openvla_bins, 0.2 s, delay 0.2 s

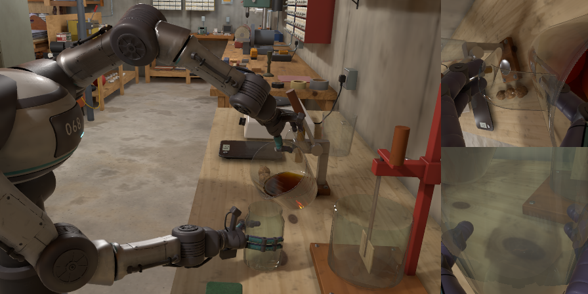R 92 174 820, 88 -4 47, 45 31 -84, 68, tips 0 -37 96, 8 42 97, -8 42 97. L 155 -16 858, 59 47 66, -36 88 -30, 39, tips 0 24 95, 8 -26 97, -8 -26 97. Camera 508, 2 -94 -34

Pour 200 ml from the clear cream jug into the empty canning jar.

128 128 128 128 128 128 162 128 128 128 128 128 128 128 128 128 124 126 120 142 130 119 73 128 128 129 128 128 127 128 128 128
